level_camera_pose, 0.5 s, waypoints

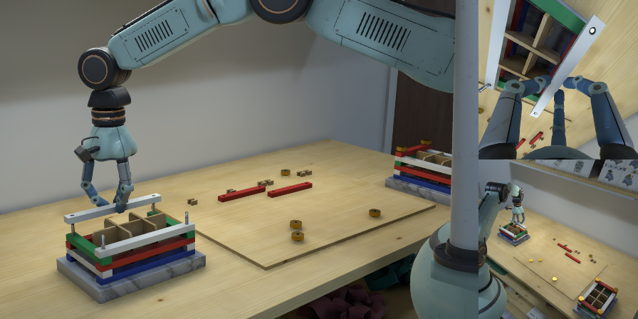R -228 403 1075, 2 100 -3, -65 4 76, 19, tips 0 -21 147, 13 10 145, -13 9 145. Base. Camera 514, 0 28 96, 100 -1 0
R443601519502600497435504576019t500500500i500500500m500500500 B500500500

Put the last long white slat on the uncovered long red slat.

R443603519503600497435504576005t500505498i498498499m502497499
